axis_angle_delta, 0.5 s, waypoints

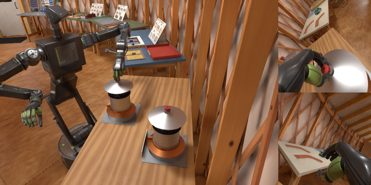R 496 -427 292, 71 -27 -65, 49 -48 73, 42, tips 15 18 124, 21 75 125, 4 75 125, -12 75 122, -28 77 109. L 465 156 312, 0 0 -100, -55 84 0, 20, tips 16 -31 124, 25 -67 125, 5 -66 125, -10 -43 56, -22 -41 51. Base. Camera 1429 -598 943, -60 60 -53, 72 69 -4

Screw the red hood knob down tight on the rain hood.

right position: 0.0 0.0 0.0; rotation: -0.50 -0.83 -0.22 0.1; gripper: 4.2; thumb: 0.0 0.0 0.0; index: 0.0 0.0 0.0; middle: 0.0 0.0 0.0; little: 0.0 0.0 0.0
left position: 0.1 -0.1 0.1; rotation: 0.01 0.00 -1.00 51.3; gripper: 0.6; thumb: 0.2 -2.9 -1.2; index: -0.3 1.4 -0.5; middle: 0.0 1.4 -0.6; ring: 0.0 0.0 0.0; little: 0.0 0.0 0.0
base: 0.0 0.0 0.0
